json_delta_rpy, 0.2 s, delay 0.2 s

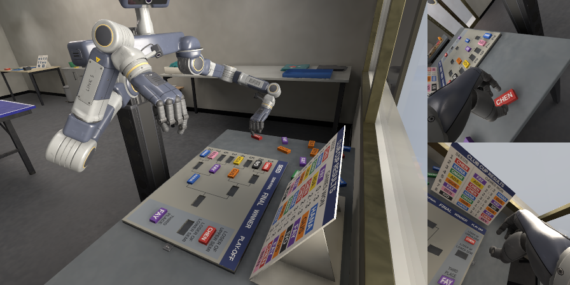R 400 -350 335, 0 0 -100, 100 -1 0, 17, tips 15 24 124, 15 69 125, 7 43 74, -10 40 66, -22 39 60. L 362 354 22, 0 0 -100, 39 92 0, 20, tips 15 -22 124, 15 -71 125, 6 -44 75, -10 -40 66, -21 -39 60. Base. Camera 756 -749 546, -47 77 -44, 87 49 -7

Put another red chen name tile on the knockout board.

{"left": {"position": {"x": -0.2, "y": -0.5, "z": -3.8}, "grip": 0.13, "thumb": {"thumb_x": 0.1, "thumb_y": -0.5, "thumb_z": 0.8}, "index": {"index_x": 0.0, "index_y": 0.1, "index_z": 0.8}, "middle": {"middle_x": 0.0, "middle_y": 1.0, "middle_z": 0.8}, "ring": {"ring_x": -1.0, "ring_y": 0.0, "ring_z": 1.0}}}
